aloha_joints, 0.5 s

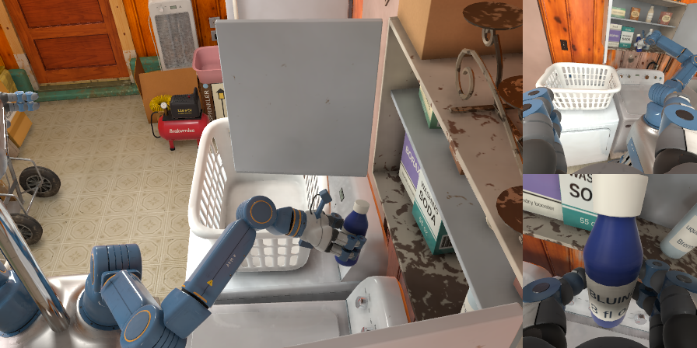R joints -16 -65 -44 109 -113 64 130, -34 -733 486, 1 -91 -42, -97 -12 22, 43, tips 0 -32 115, 15 34 117, -15 33 117. L joints 36 15 38 87 50 93 2, 404 102 583, -19 -97 -17, -97 16 18, 115, tips 0 72 116, 15 -71 117, -15 -71 117. Torso joints 337. Camera -751 -571 1332, 74 2 -67, -4 -100 -7
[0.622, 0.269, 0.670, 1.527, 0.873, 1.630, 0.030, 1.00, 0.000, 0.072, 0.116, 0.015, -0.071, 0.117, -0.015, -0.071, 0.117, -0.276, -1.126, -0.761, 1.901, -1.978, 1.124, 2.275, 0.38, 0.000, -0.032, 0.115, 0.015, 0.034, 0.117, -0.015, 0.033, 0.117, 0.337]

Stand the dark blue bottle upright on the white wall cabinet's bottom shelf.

[0.623, 0.271, 0.669, 1.527, 0.872, 1.630, 0.028, 1.00, 0.000, 0.072, 0.116, 0.015, -0.071, 0.117, -0.015, -0.071, 0.117, -0.466, -1.242, -0.858, 1.560, -2.199, 0.848, 2.258, 0.25, 0.000, -0.015, 0.108, 0.015, 0.019, 0.112, -0.015, 0.018, 0.111, 0.338]
